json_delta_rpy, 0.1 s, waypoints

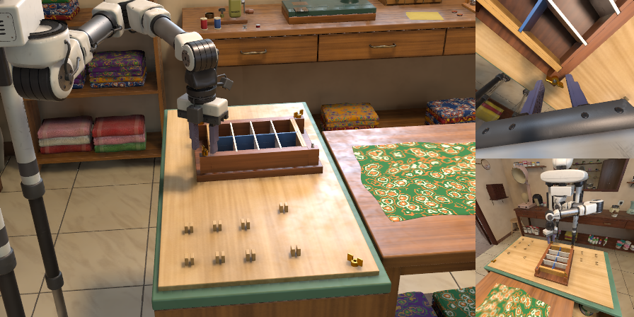R 579 17 100, 0 0 -100, 85 -53 0, 39. Base. Camera 572 -1279 743, 6 88 -46, 100 -8 -2

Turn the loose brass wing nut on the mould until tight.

{"arm": {"position": {"x": 0.3, "y": -0.5, "z": -0.1}, "rotation": {"roll": 0.0, "pitch": 0.0, "yaw": -0.1}, "grip": 0.00}, "base": {"forward": -0.1, "left": 0.1, "turn_left": 0.0}}
